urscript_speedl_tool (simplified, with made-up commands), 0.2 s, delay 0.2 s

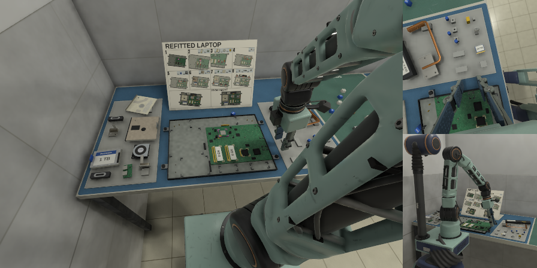R 291 482 347, 24 97 5, 16 1 -99, 38. Base. Head -6 52. Camera 1398, 0 79 62, 100 0 0

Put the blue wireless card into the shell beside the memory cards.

speedl(in_tool([0.168, 0.097, 0.051, 0.03, 0.01, -0.05]), a=5)
rq_move(184)
set_base([0.000, 0.000, 0.00])
set_head([0.00, 0.00])
